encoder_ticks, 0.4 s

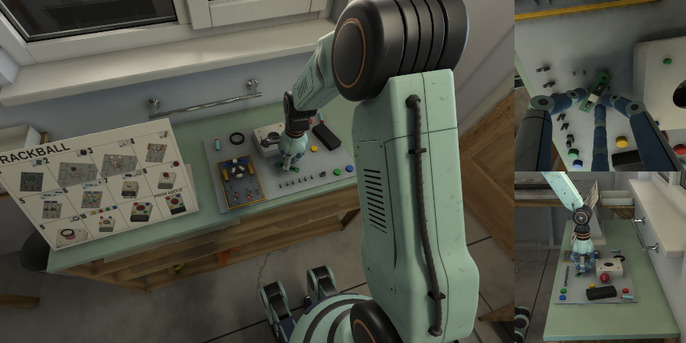R joints 6 33 103 2 34 28, 464 -56 33, -1 0 -100, 81 -59 0, 18, tips 0 -32 147, 8 5 147, -8 5 147. Torso joints 172. Base. Head -17 57. Camera 46 189 698, 52 -16 -84, -30 -95 0
2121,2419,3223,2073,2429,2364,18,0,-32,147,8,5,147,-8,5,147,172,0,0,2048,1852,2699

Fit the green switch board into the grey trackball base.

2121,2426,3223,2073,2422,2364,17,0,-30,147,6,3,147,-6,3,147,172,0,0,2048,1852,2699
